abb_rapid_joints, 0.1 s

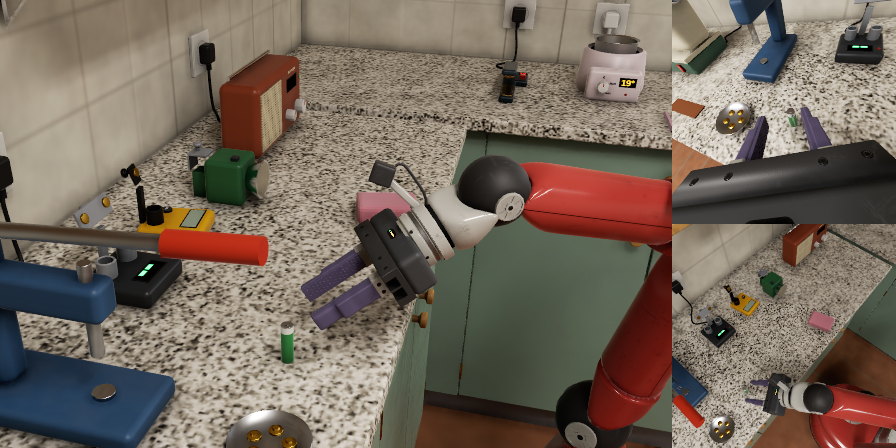R joints 23 -19 52 88 11 45 4, 421 337 979, 75 40 -52, 47 -88 1, 46. Torso joints 179. Camera 239 988 1415, 22 -87 -45, -97 -25 2
MoveAbsJ [23.0,-19.2,52.1,88.0,11.4,45.1,4.3], vmax, fine, tool0;
g_MoveTo 46.0;
Set_torso [178.7];

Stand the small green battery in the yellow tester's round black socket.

MoveAbsJ [23.8,-17.8,53.5,90.0,10.6,43.3,4.3], vmax, fine, tool0;
g_MoveTo 35.0;
